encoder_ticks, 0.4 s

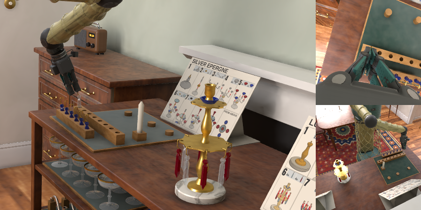R joints 90 -2 62 97 60 69 109, 647 255 130, 42 1 -91, 3 -100 0, 2. Torso joints 847. Base. Camera -111 -1728 657, 49 83 -26, 87 -49 7
3072,2027,2757,3155,2726,2829,3292,2,847,0,0,2048

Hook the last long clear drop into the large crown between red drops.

3075,2029,2760,3158,2730,2831,3291,0,848,0,0,2048
